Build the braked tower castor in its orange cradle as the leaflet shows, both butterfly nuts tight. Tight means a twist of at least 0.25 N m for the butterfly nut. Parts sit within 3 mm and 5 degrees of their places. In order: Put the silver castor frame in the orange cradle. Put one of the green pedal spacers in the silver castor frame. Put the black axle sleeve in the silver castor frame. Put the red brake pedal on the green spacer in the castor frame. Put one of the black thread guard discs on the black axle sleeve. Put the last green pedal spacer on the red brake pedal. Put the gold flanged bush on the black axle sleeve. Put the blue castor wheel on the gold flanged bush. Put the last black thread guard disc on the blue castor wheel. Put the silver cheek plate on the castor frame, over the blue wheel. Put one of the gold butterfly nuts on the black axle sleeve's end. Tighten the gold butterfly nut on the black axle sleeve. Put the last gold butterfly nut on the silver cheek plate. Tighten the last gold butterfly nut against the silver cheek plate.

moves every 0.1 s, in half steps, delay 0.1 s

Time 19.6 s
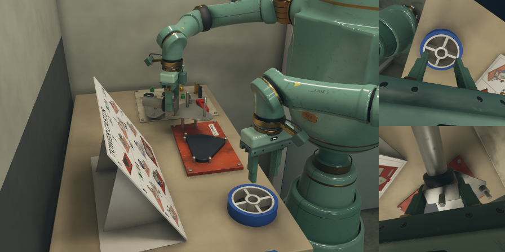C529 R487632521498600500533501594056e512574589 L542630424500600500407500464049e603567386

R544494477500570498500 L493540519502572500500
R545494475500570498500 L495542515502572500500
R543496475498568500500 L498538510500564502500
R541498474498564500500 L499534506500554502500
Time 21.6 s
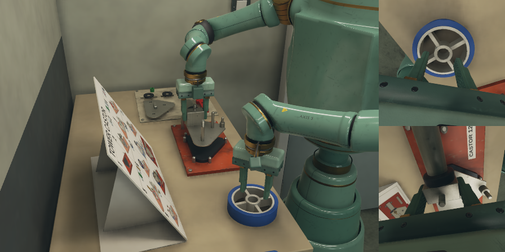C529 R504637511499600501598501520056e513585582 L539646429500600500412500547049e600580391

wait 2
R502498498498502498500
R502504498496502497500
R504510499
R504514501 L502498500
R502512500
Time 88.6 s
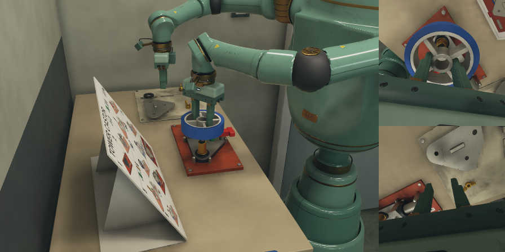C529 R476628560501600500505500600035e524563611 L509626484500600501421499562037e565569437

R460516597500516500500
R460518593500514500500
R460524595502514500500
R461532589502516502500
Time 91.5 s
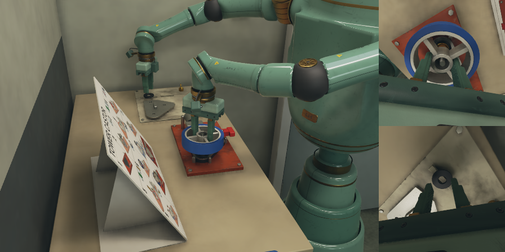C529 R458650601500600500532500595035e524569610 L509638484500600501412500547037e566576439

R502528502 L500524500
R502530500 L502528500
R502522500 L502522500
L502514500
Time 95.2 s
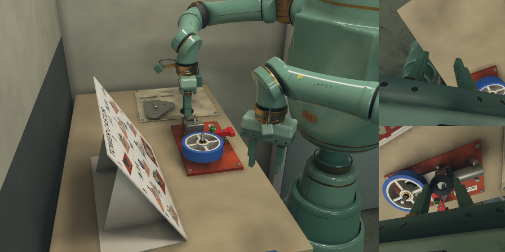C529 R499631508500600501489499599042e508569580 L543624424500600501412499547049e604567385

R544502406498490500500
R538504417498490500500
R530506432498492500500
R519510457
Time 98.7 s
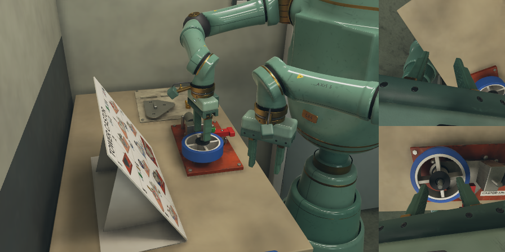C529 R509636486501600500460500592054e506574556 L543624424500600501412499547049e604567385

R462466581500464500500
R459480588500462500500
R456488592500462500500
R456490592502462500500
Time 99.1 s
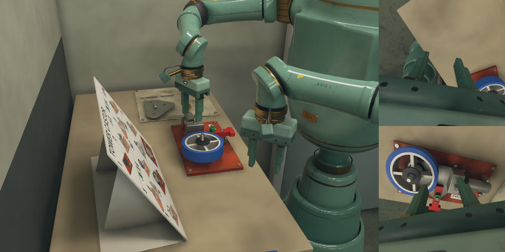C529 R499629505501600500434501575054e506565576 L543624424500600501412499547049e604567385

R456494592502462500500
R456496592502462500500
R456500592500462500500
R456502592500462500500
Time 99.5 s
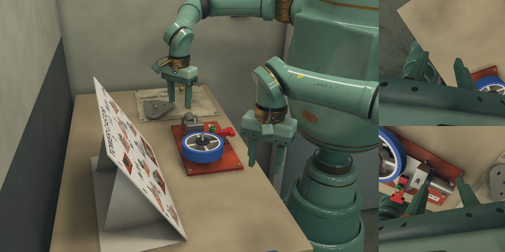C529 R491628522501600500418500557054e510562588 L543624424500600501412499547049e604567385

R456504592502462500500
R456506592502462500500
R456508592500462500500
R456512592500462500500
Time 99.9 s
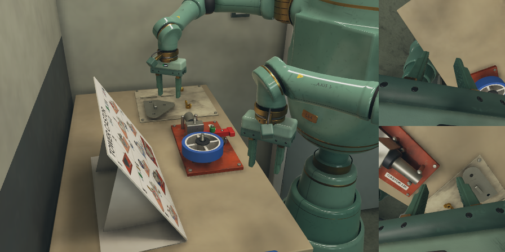C529 R481630541501600500405501532054e516560601 L543624424500600501412499547049e604567385

R457518590502462500500
R457526586502462500500
R460534583500462500500
R465542573500464502500
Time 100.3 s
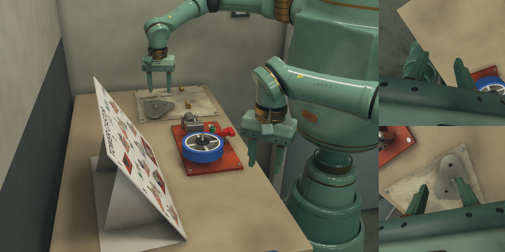C529 R472634560501600500400501504054e521560608 L543624424500600501412499547049e604567385

R474550557500468502500
R484548534502476500500
R491542515502484500500
R497528504500490502500 L500500498
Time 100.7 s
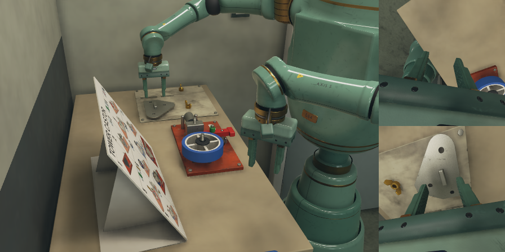C529 R467644571501600501401501483054e522563609 L543624424500600501412499547049e604567385

R502512502
hold
hold
hold
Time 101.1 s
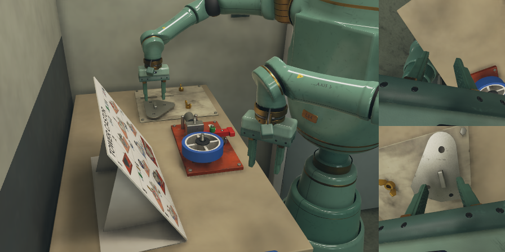C529 R467647571500600500402500480054e522564608 L543624424500600501412499547049e604567385

R500520498502500498475e492500488
R500538500
R500538498
R500528500
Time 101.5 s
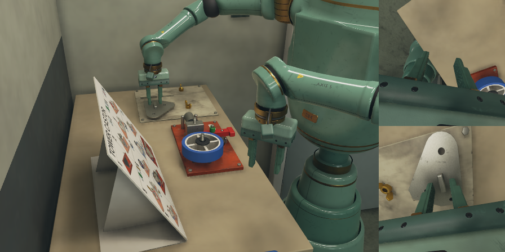C529 R467652571501600502402501480029e520565606 L543624424500600501412499547049e604567385

R500514500
hold
hold
hold
R500498500500500500470
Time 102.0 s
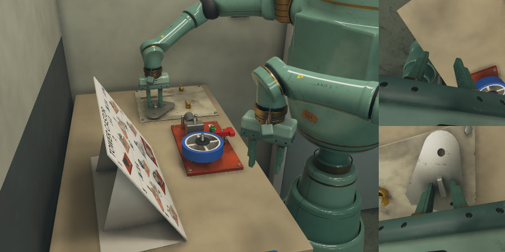C529 R467655571501600501402501480029e520566605 L543624424500600501412500547049e604567385

hold
hold
hold
R502490500
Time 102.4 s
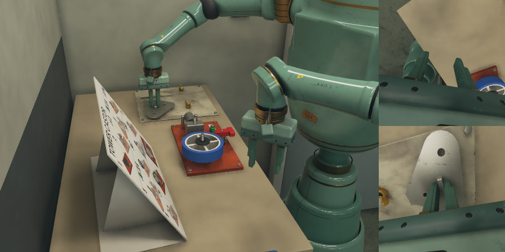C529 R467655571501600501402501480011e520566605 L543624424500600501412500547049e604567385

R502472498
R505448493
R511428482
R522424463
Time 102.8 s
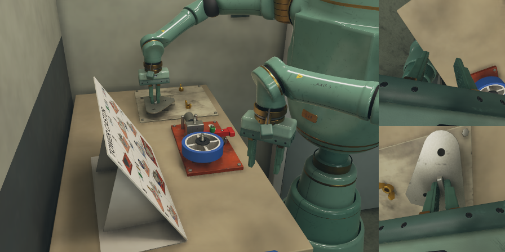C529 R467648570501600501402501480011e521564607 L542624424500600501412500547049e604567385

R534430443
R544444428
R548456421
R551466415498500500500
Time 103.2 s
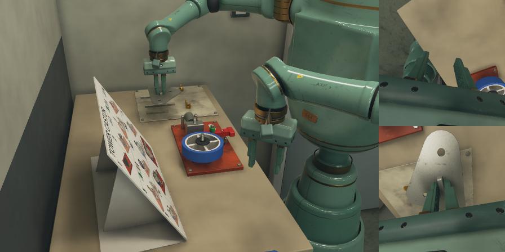C529 R475635557501600501402501480011e521560608 L542624424500600501412500547049e604567385

R551474413
R551480411
R551484411e471494457
R553488414
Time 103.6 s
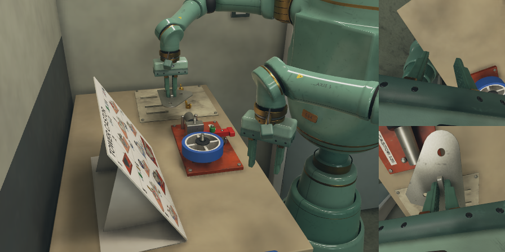C529 R485630539501600501402501480011e517560603 L542624424500600501412500547049e604567385

R553490412
R553492414
R553494414
R553496414
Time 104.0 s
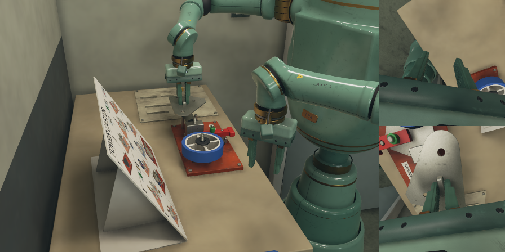C529 R498629518501600501402501480011e509560588 L542624424500600501412500547049e604567385

R551498415
R546500420
R539502434
R530506452
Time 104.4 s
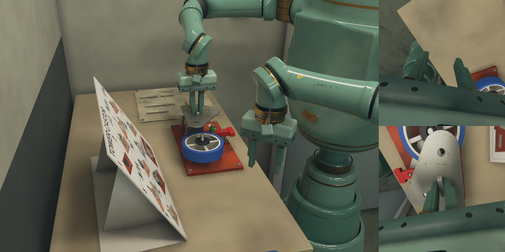C529 R508630502501600501402501480011e505562572 L542624424500600501412500547049e604567385

R518512475
R508512489
R503508496
hold
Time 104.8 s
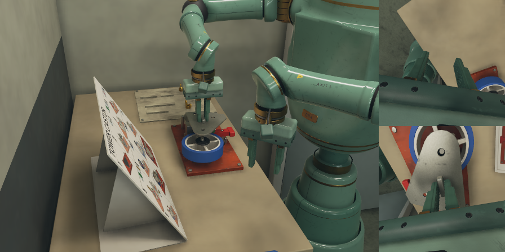C529 R510632498501600501402501480011e505564568 L542624424500600501412500547049e604567385

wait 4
R502498502
hold
hold
hold
R500498500
R500502500
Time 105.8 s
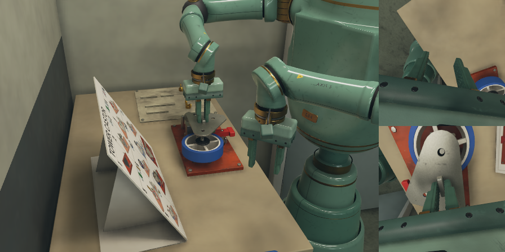C529 R510633498501600501402501480011e505564568 L542624424500600501412500547049e604567385

R502504500
R502506502
R500508500
R500508500
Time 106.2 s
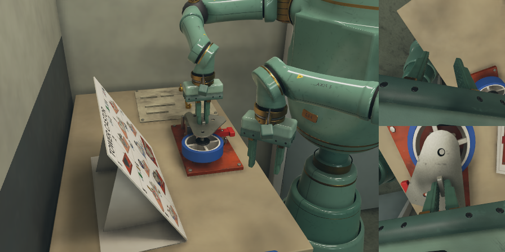C529 R510634498501600501402501480011e505565568 L542624424500600501412500547049e604567385

R502504500
hold
hold
hold
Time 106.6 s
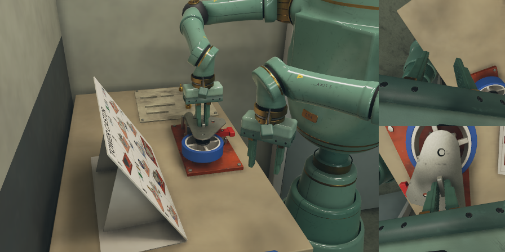C529 R510636498501600501402501480011e505566568 L542624424500600501412500547049e604567385

R500508498
R500518498
R502516498
R502508500
hold
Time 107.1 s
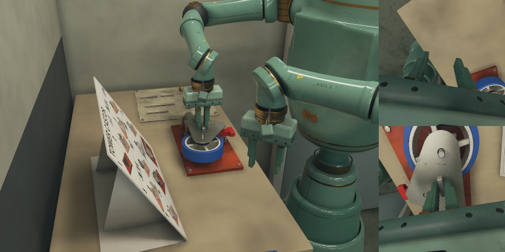C529 R510639498501600501402501480011e505568568 L542624424500600501412500547049e604567385

hold
hold
R500500500500500500514
R500500500500500500511
hold
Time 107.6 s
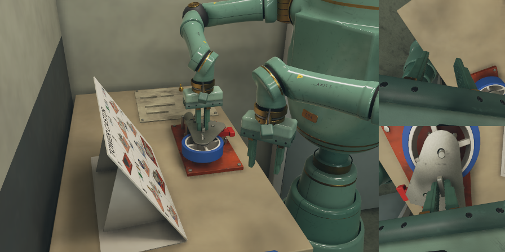C529 R510640498501600501402501480026e505568567 L543624424500600501412500547049e604567385

hold
R502490502500504500500
R502474502500508500500
R499462516500520500500
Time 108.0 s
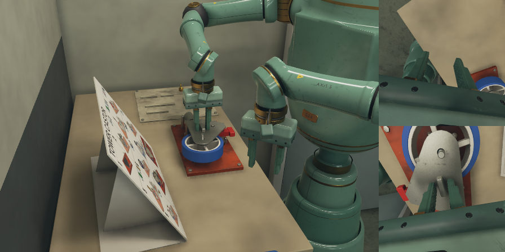C529 R510639498501600501402501481022e505568568 L542624424500600501412500547049e604567385

R496462536500538500500
R495468556500550500500
R491476567500556500500
R492482574500560500500
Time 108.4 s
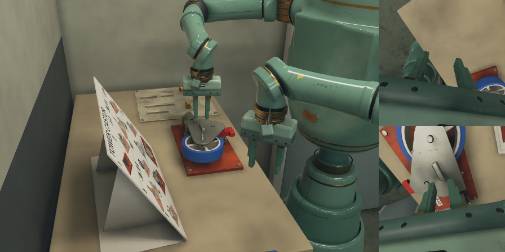C529 R509632505501600500400501506022e506565576 L543624424500600501412499547049e604567385

R492488574500560500500
R492492574500560500500
R489494575500560500500
R489496575502560500500
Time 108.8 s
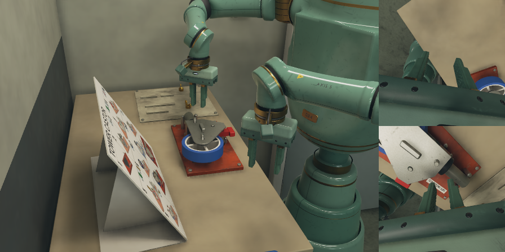C529 R507628522501600499415501553022e513564596 L543624424500600501412499547049e604567385

R491498576502560498500
R491500576500558500500
R489502575500558500500
R489506575502560500500
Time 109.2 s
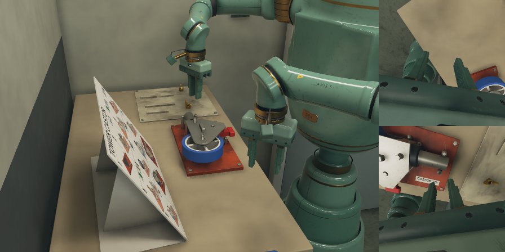C529 R504628538501600499446501584022e522563609 L542624424500600501412499547049e604567385

R490508573502560500500
R492508574500558500500
R492512574500558500500
R490516573502560500500
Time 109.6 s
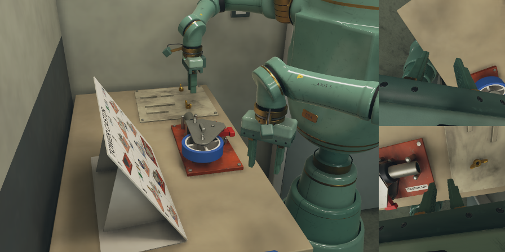C529 R502630554501600500487501599022e532561620 L542624424500600501412499547049e604567385

R490520571502560500500
R490528569500560500500
R491536563500558500500
R493542554500554500500
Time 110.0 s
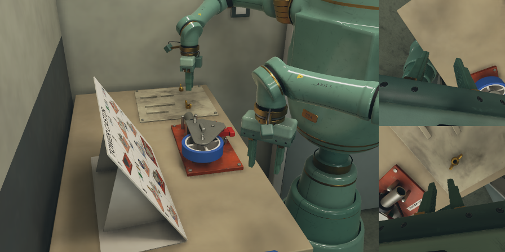C529 R500634567501600500526500597022e539559624 L543624424500600501412499547049e604567385

R496546538502548500500
R499542520502538500500
R501534508500526502500
R500522502500514502500
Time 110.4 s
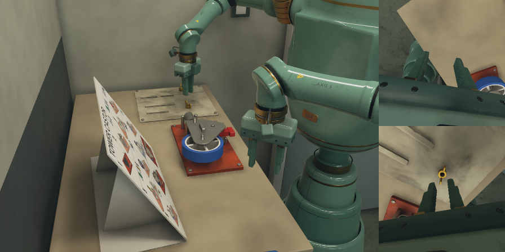C529 R499645576501600500560499580022e540559625 L543624424500600501412500547049e604567385

hold
hold
hold
hold
hold
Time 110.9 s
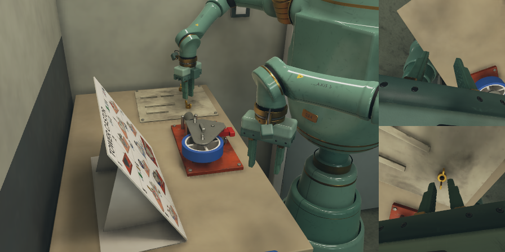C529 R499647576500600500563500577022e540559625 L543624424500600501412500547049e604567385

R500500498
hold
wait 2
R502514500500502500511
R504532503
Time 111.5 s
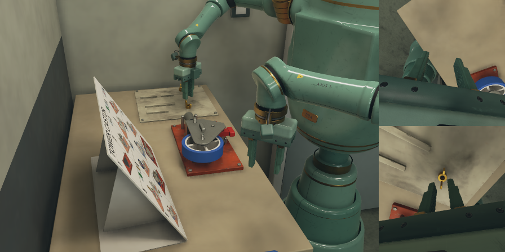C529 R499647576500600500563500577022e539560625 L543624424500600501412499547049e604567385

R502540502
R500540500
R502532500
R502522500
